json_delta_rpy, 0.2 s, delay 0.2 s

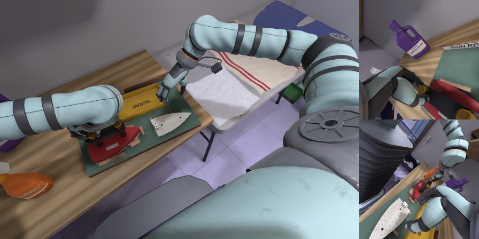R 396 -200 179, 0 -1 -100, -7 100 -1, 51, tips 13 8 104, 18 71 105, 4 71 105. L 412 77 137, -1 0 -100, -45 -89 0, 19, tips 13 -23 105, 18 -54 105, 3 -54 105. Base. Camera 88 -35 620, 43 -27 -86, -49 -87 3

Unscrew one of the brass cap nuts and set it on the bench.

{"right": {"position": {"x": 0.1, "y": -0.6, "z": -0.1}}, "left": {"position": {"x": 0.1, "y": 0.4, "z": -0.1}, "rotation": {"roll": 0.1, "pitch": 0.0, "yaw": 23.7}, "grip": 0.02, "thumb": {"thumb_x": 0.5, "thumb_y": -8.8, "thumb_z": -2.7}, "index": {"index_x": -1.1, "index_y": 6.0, "index_z": -2.2}, "middle": {"middle_x": 0.5, "middle_y": 3.3, "middle_z": -1.1}}}
